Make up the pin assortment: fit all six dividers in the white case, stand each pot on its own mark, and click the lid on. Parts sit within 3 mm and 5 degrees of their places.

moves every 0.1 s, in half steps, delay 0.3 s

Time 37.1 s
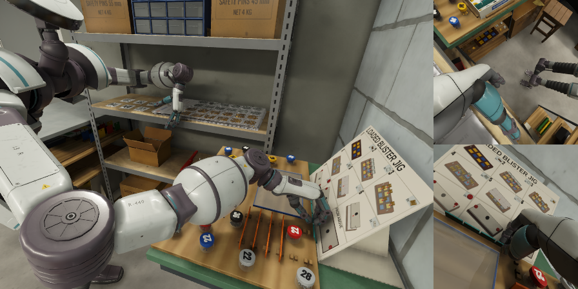C526 R578620368540591486586458471001t521548653i534570654m509570654e447572306 L430592517427567513448433553119t521514652i530370654m506370654e373559598

Ri500499500
Ri500499500m500501500
R501504498t501500501i500497500m500497500
R503506499t501501501i500496500m500495500
Rt501502501i500496500
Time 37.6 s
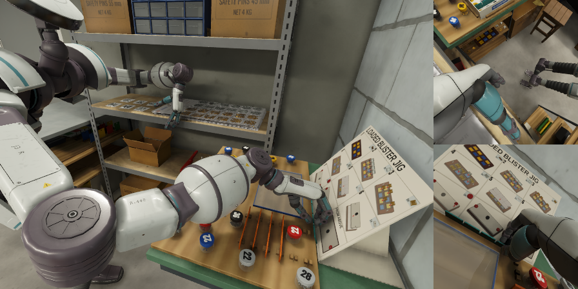C526 R578620368538591486587459471004t521547652i534571654m509571654e448571307 L430592517427567513448433553119t521514652i530370654m506370654e373559598

R505508498t501497501m499500500e502496501
R505510498t502506498i499497499m499497498
Rt503515494i498493497m499493496
Rt503522491i498490496m499490495
hold
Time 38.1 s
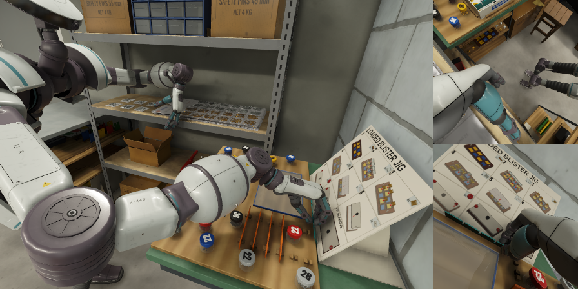C526 R579620368539591486587459471001t520547653i534568655m509569655e448571307 L430592517427567513448433553119t521514652i530370654m506370654e373559598

Rt503519493i498490496
Rm500490495
hold
hold
R501500498
R498492499
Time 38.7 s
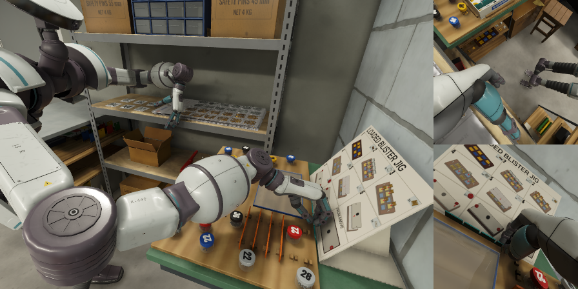C526 R579621368538591486587459471000t521550652i534568654m509568654e448571307 L430592517427567513448433553119t521514652i530370654m506370654e373559598

R498484499
R496474500
R495470502
R494470504
R496482503
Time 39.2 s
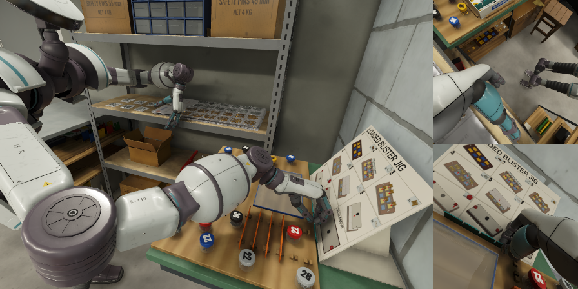C526 R579619368538591486587459471000t521550652i534567654m510568654e448570307 L430592517426567513448433553119t521514652i530370654m506370654e373559598

hold
R500500500
hold
hold
R495496511504500506500t502516494i498491496m498492496
R490496520505500516500t502514495i498493497m498493497e512482508
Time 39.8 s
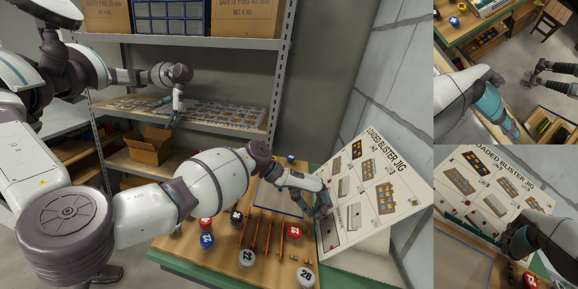C526 R578614369539591486587459471000t521550652i534567654m510568654e448569306 L430592517426567513448433553119t521514652i530370654m506370654e373559598

R490492524508500524500t502512496
R491494522510502530500t502511497i499494498m499494498
R492496521512502535500t502510497
R493496523512500535500i499494498m500495498
R490500524511498532500i499495498
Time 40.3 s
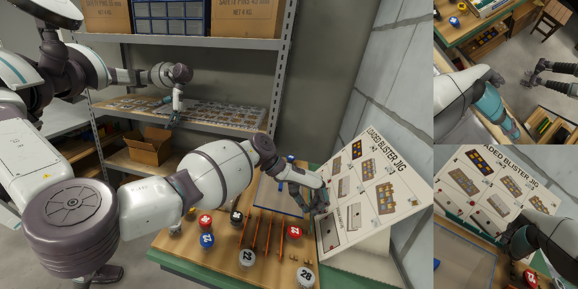C526 R575613372528596490591470469000t521549652i533568654m508568654e450566307 L430592517426567513448433553119t521514652i530370654m506370654e373559598

R490506524509500527500t501510497
R492514516505500516500t501509497
R496520509e505498507
R497518501m500496498e502500501
R500506500
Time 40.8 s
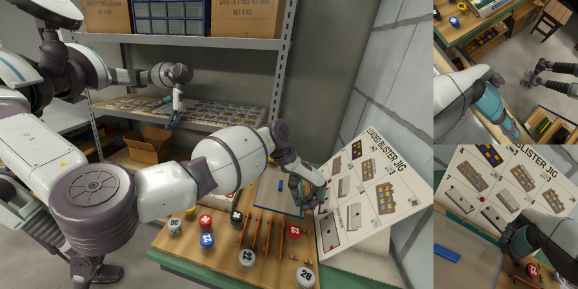C526 R572614379502600499595498468000t521549652i534568654m509568654e456563314 L430592517426567513448433553119t521514652i530370654m506370654e373559598

hold
hold
Rt501507498i499496499m499497499
R502502501t500502499i500499499m500499499
Rt500499500i500501500m500501500
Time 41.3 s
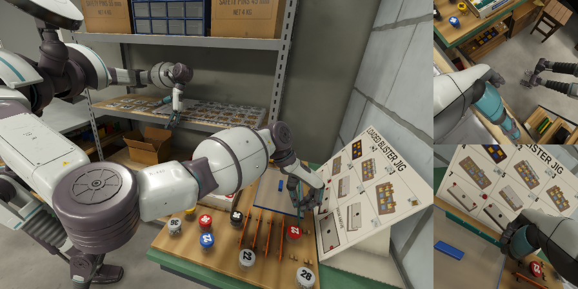C526 R572616379501600499595499468000t521549652i534568654m509568654e456563315 L430592517427567513448433553119t521514652i530370654m506370654e373559598

hold
R500504500499500497500t500499500i500501500m500501500
R499506502498502495500i500501500m500501500
R497506501498502495500t500497500i500503500m500503500
R498506499498502495500t500496500i500504500m500504500
Ri500504500m500504500
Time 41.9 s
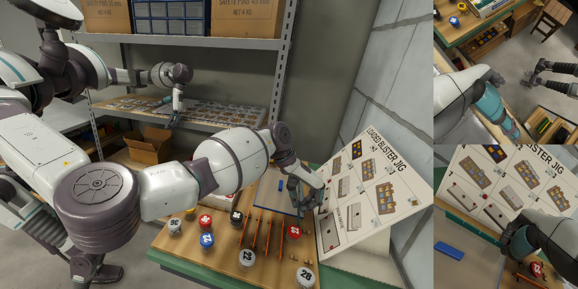C526 R572616379501600499595498468002t521547653i534569654m509569654e456563315 L430592517426567513448433553119t521514652i530370654m506370654e373559598

R500502500t501497500m500503500
hold
Ri500501500
hold
Rt500502500i500497500m500497500
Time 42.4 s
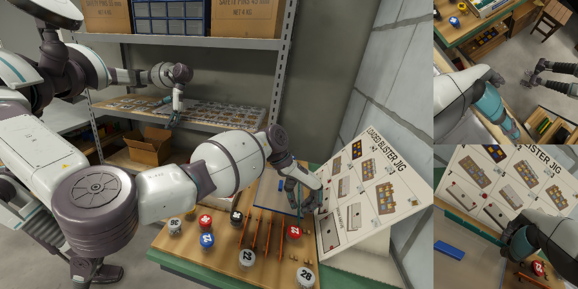C526 R572618379505600498594495466010t521543653i534574654m509574654e455564314 L430592517426567513448433553119t521514652i530370654m506370654e373559598

Rt500503500i500496500m500496500
Rm500495500
Rt500503500i500496500m500495500
Ri500496500m500495500
Rt500502500i500496500m500495500
Rt500500501i500495500m499500500
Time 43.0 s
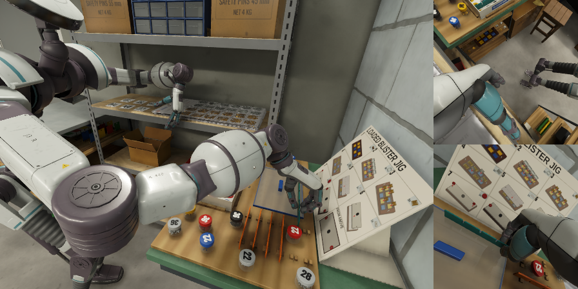C526 R572618379505600498594495466005t522545653i534571654m509570654e456564314 L430592517426567513448433553119t521514652i530370654m506370654e373559598

Rt501507498i499498499m499497498
Rt502516494i498495497m499494496
Rt502522491i498492496m499490495
Ri498491496
Rt502519493i498489496m499490495
